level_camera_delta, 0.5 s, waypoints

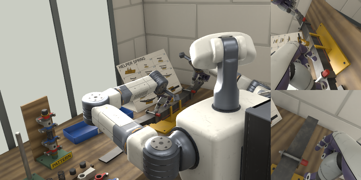R 280 635 1557, -23 95 20, 65 0 76, 39, tips 15 9 125, 15 82 125, 6 44 74, -10 40 66, -21 39 60. L 67 639 1305, -32 91 27, -65 0 -76, 37, tips 15 -11 124, 15 -81 126, 6 -44 75, -10 -40 66, -21 -39 60. Base. Camera 1598, -3 38 92, 100 9 0

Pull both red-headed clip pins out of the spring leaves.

R490539509501500501477t500514500i500486500m500500500r500500500l500500500 L486538512500500500476t500485500i500516500m500500500l499500499 B500500500
